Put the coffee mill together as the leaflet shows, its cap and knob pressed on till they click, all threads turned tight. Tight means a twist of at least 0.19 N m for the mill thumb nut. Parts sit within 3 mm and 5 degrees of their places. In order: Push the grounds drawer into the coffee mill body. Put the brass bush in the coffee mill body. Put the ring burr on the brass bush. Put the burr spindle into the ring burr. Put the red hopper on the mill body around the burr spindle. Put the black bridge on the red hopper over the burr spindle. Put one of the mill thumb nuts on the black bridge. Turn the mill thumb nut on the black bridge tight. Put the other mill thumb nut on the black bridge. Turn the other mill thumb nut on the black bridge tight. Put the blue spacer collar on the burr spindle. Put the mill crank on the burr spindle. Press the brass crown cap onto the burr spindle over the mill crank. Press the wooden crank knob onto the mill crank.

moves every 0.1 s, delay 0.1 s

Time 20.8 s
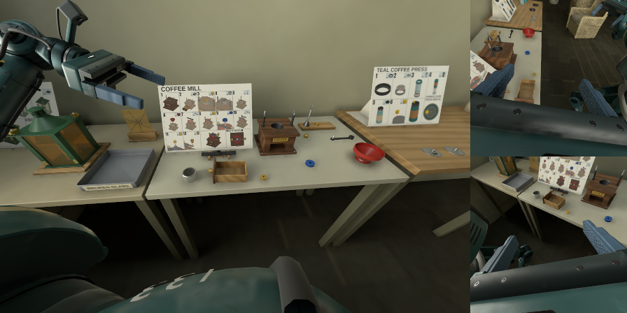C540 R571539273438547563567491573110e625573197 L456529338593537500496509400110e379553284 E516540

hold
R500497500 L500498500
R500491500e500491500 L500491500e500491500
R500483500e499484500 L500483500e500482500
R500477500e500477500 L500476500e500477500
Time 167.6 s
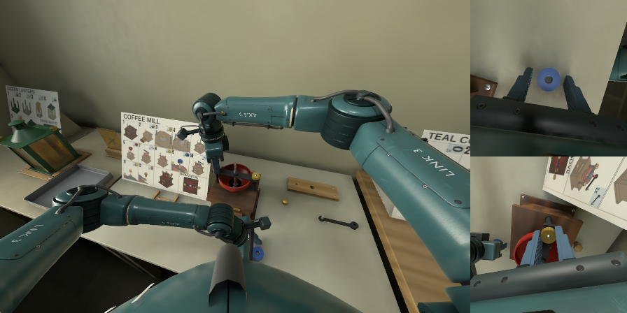C541 R485597343500600500481500598023e553535312 L519639292550586493486500401052e418579294 E498541

R500500499500504500500
R500500499500524500500
R501500499501546500500
R502500499501557500500
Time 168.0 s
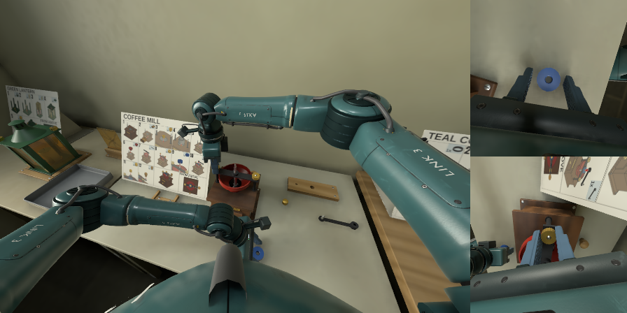C541 R485597343500600500505500600024e552535312 L519639292550586493486500401052e418579294 E498541

R501500499500559501500
R500500499500559501500e500493499
R500500500501558500500
R500500500501558500500
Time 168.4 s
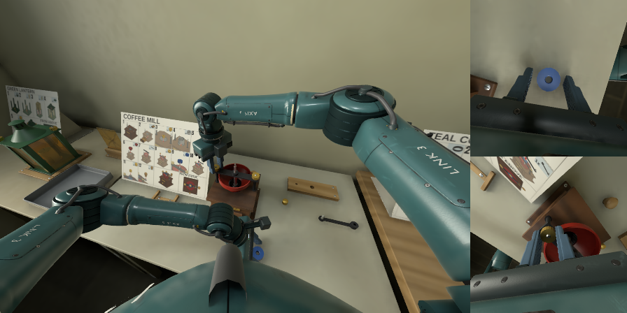C541 R485597343500600500580500561025e553532312 L519638292550586493486500401052e418578294 E498541

R500500501501555500500
R501500501501533500500
R501500501500511500500
hold
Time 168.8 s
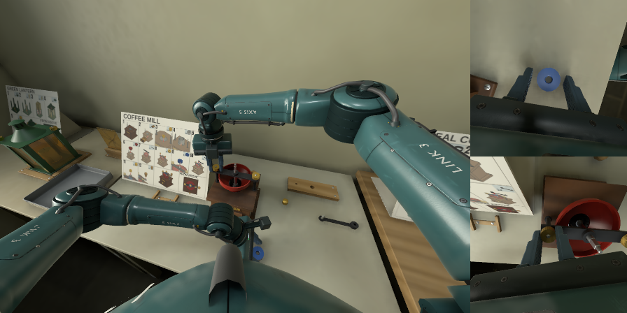C541 R485597343500600500600500503023e552531312 L519638292550586493486500401052e418578294 E498541

hold
R501500501501501500511 L500502499500500500460
L500502499500500500460
L500502500500500501460
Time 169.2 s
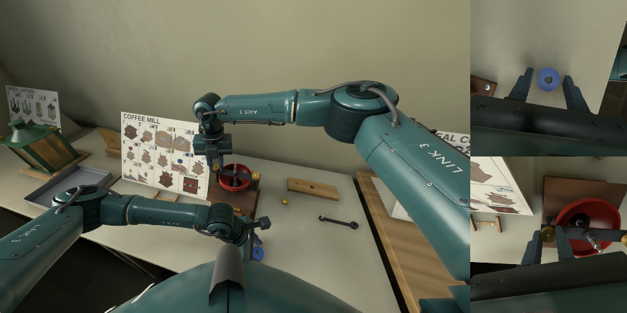C541 R485597343499600500600501503023e552531312 L519638292550586493486500401046e418578294 E498541

L500502501500500501460
hold
hold
hold
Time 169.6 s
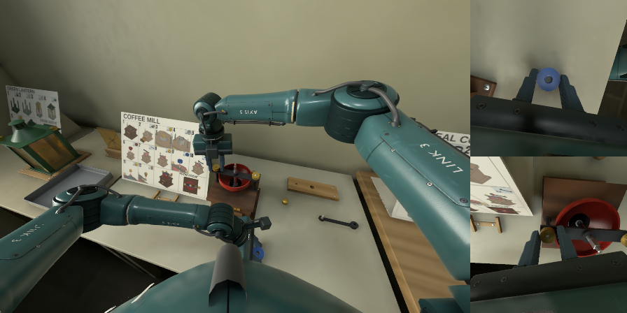C541 R485597343500600500600500502034e552531312 L519638292549587493485500401036e418578294 E498541

hold
R500493499 L500497501
R500482499 L500487501
R501469500 L499474500500498500500e497486506
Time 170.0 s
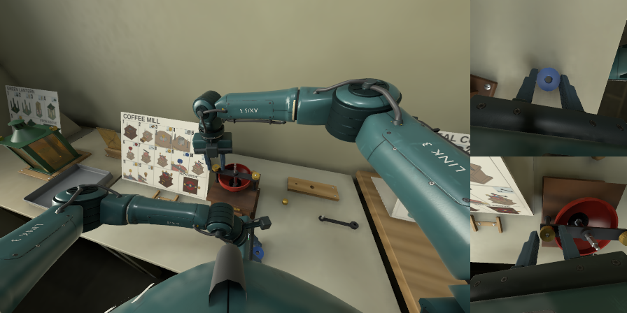C541 R485595343500600500600500502034e553530312 L519637292549587493486500401036e418578294 E498541

R503458499 L497466500500495500500e494483506
R514458497501505499506 L494460501500492500500e491483505
R530471493503513499500 L491455501500490500500e489480505
R542488491505520500500 L490451502500488500500e490478505
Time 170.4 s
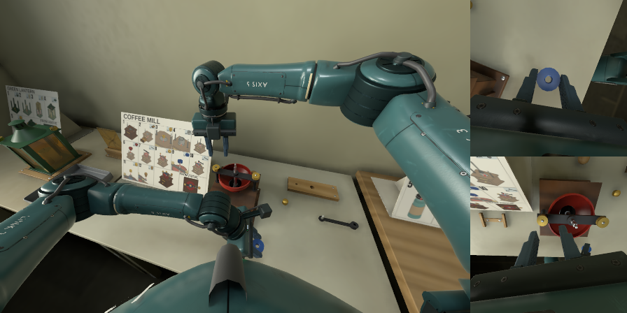C541 R489578342500600502600500496039e556521310 L517621292550587498495500400036e416572297 E498541

R549506490506523499500 L490450502500487500500
R551517490506523498500 L490451502499487500500
R551520489506523498500 L489451502499487500500
R550520489505522498500 L489451502500487500500
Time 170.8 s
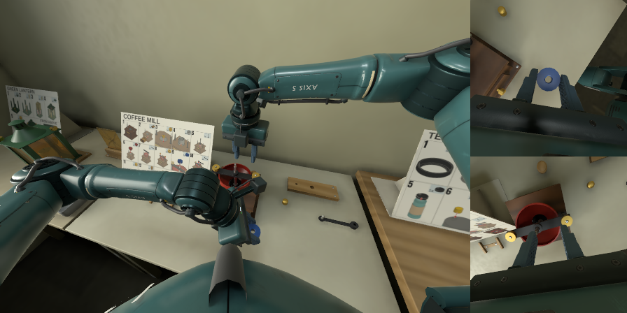C541 R514582337505599512591500458040e581517305 L511596293550586509517500401036e411559299 E498541

R551520489505522497500 L489450502500487501500
R551520489505522496500 L489451503500486501500
R551520488504522495500 L489451505500486500500e500464503
R551520488504522495500 L488457514500484500500
